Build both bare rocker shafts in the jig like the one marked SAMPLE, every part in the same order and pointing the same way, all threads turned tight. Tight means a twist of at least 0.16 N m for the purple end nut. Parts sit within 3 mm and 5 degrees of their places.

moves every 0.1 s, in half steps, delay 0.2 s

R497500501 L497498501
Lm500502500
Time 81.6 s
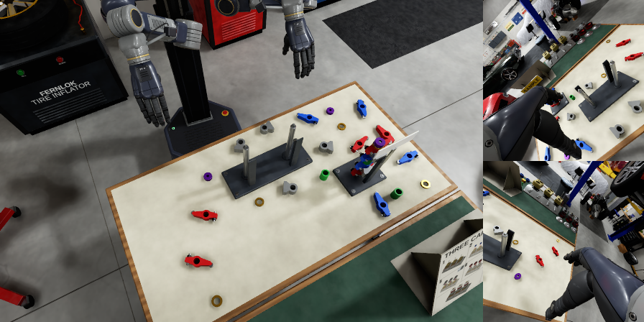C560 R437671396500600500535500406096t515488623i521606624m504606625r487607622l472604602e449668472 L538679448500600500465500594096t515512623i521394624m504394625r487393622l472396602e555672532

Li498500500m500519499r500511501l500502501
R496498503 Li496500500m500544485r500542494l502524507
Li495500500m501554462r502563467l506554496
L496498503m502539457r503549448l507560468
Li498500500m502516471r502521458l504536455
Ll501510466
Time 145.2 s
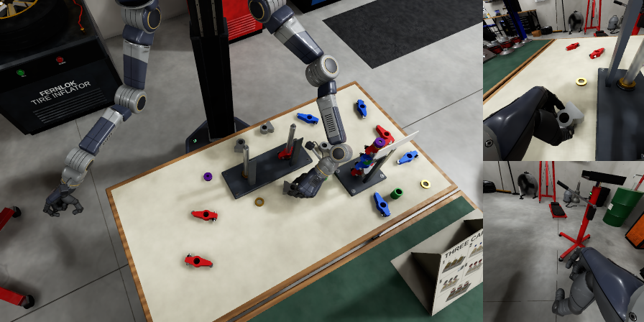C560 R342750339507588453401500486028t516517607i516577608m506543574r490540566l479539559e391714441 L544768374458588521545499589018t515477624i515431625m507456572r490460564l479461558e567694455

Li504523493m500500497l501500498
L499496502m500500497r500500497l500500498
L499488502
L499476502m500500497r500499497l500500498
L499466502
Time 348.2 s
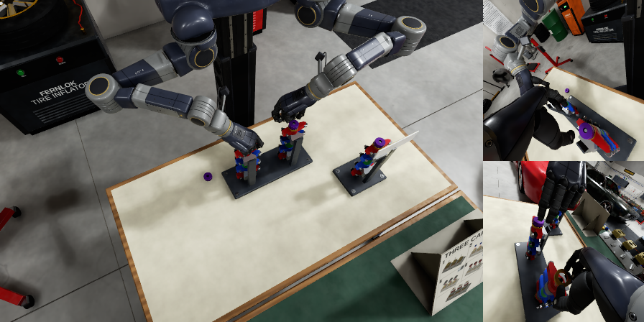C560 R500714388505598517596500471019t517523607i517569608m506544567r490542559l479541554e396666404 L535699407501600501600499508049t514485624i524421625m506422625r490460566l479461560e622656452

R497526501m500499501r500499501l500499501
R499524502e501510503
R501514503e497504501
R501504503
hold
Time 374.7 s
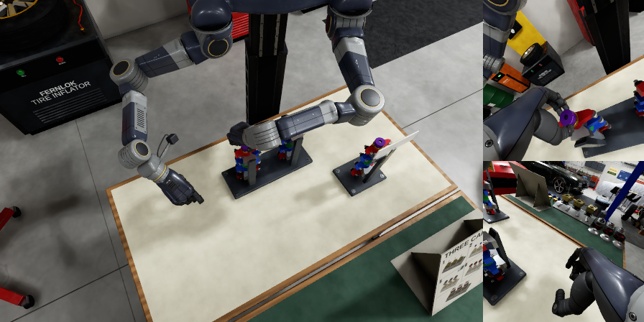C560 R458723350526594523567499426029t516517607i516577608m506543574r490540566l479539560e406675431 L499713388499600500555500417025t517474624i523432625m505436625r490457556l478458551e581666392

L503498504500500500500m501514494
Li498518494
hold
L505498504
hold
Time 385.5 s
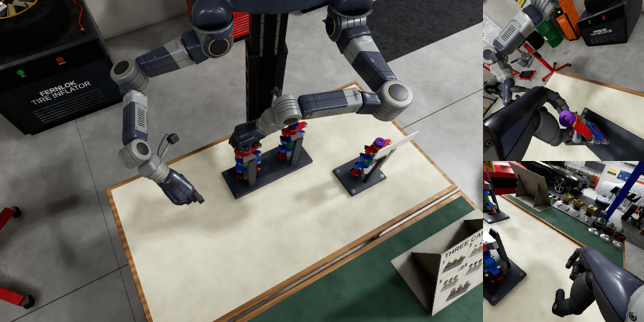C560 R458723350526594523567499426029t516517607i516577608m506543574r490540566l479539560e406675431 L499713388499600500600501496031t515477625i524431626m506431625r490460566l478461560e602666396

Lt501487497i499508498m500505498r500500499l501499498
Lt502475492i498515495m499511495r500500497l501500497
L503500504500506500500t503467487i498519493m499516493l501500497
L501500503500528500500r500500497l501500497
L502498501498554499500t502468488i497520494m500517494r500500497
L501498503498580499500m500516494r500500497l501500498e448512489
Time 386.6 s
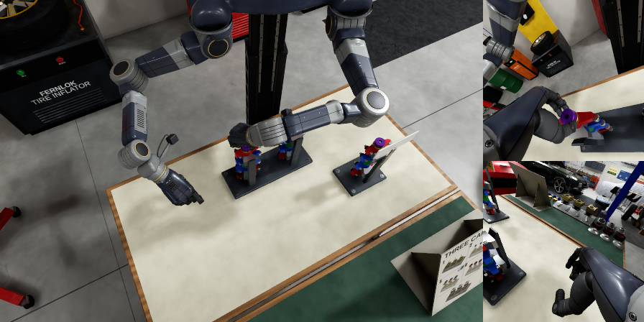C560 R458723350526594523567499426029t516517607i516577608m506543574r490540566l479539560e405675431 L498713387499600500562500422022t529472623i523431626m505438624r490460559l479461553e584668393

L511498510501508498500t480470488r500499499
hold
L511498510t478470487r500499499l500499499
L509498509t483475490i497519494m502507496
L506498507t499490497i498508498m501503498
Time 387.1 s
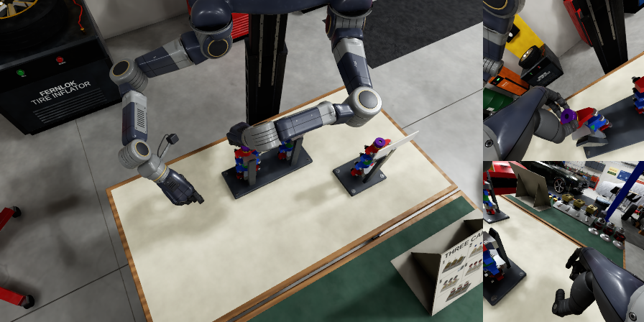C560 R458723350526594523567499426029t516517607i516577608m506543574r490540566l479539560e405675431 L498713387498600500556501417022t522473624i525431626m504439624r490459557l478459551e582668393

L502496505498504495500t516501501i499499500m499499500r500501501l500501501
L505486504497502496500t519504501i499498500m499497500
L505474504t514502500i500497500m499496501
L505452509t507501499i500496500m500496500
L508430517t498509500i500491499m500488501r500500502l501500502e504466495
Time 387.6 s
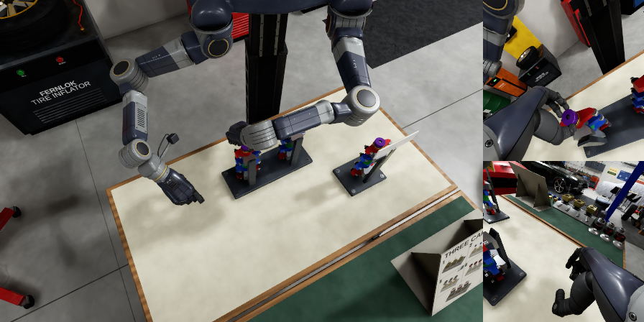C560 R458722350526594523567499426029t516517607i516577608m506543574r490540566l479539560e406675431 L498710388500600499554500416027t526475624i525429626m503437624r490460557l478460552e580666392

L521418539t493517501i499485499m501480501r500499505l501502503e524460496
L534416563t491519501i499485499m502479501r500500505l501501505e540468499
L540430570t492513500m502486500r500501503e539476501
L538448564m502493500r500501503l500500502e534484503
L528466549t497502500l500500502e525490503
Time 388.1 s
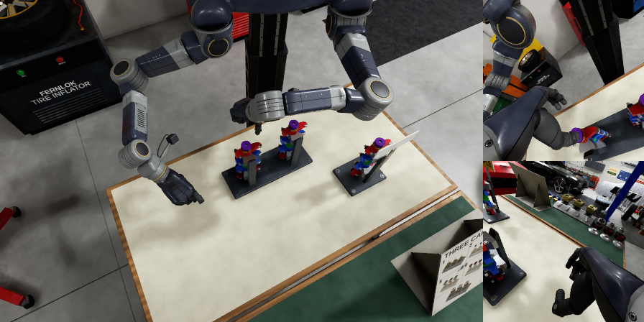C560 R458723350526594523567499426029t516517607i516577608m506543574r490540566l479539560e406675431 L503692398500600499554499416065t520493625i524412625m505414625r490460562l479461556e585659392

L517482530r500500502e513492502
L508492515t499500500l500500502
Lt499500500r500499501
L501498503
hold
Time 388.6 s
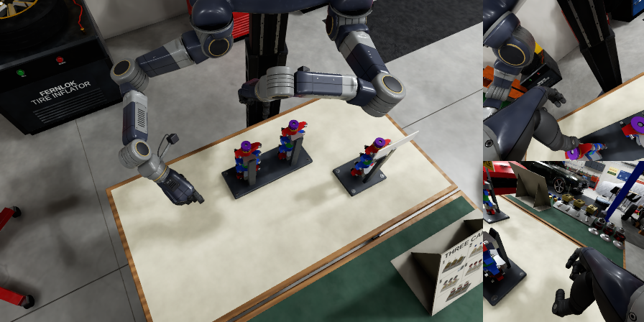C560 R458723350526594523567499426029t516517607i516577608m506543574r490540566l479539560e406675431 L508685407500600499554499416071t516496624i524410625m506410625r490460565l478461559e592656392

hold
hold
hold
hold
hold
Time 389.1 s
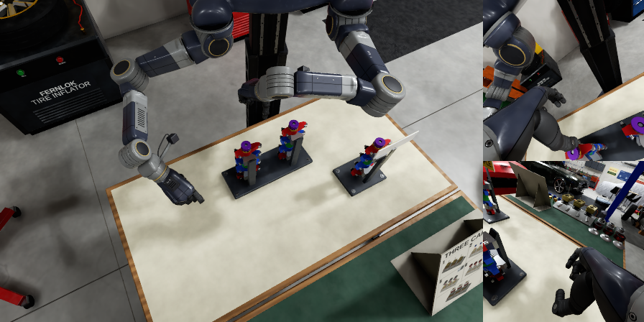C560 R458722350526594523567499426029t516517607i516577608m506543574r490540566l479539560e406675431 L508685407500600499554499416072t515497624i524410625m506410625r490460566l478461560e591656392

hold
hold
hold
hold
hold
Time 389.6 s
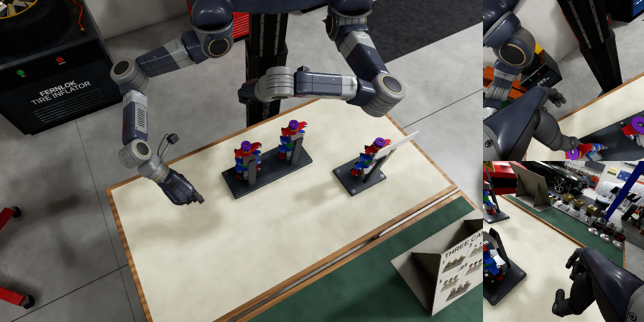C560 R458723350526594523567499426029t516517607i516577608m506543574r490540566l479539560e406675431 L508685407500600499554499416072t515497624i524410625m506410625r490460566l478461560e591656392

done
